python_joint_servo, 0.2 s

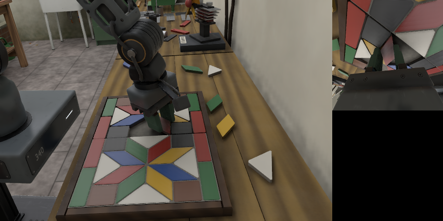R joints 1 21 123 15 30 -155, 452 17 24, 11 13 -99, -62 -77 -17, 30. Torso joints 329. Camera 541 -528 365, -12 86 -50, 99 10 -6
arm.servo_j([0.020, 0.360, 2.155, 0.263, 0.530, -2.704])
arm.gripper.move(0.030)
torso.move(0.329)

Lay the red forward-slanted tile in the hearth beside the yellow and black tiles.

arm.servo_j([0.020, 0.361, 2.156, 0.264, 0.528, -2.706])
arm.gripper.move(0.045)
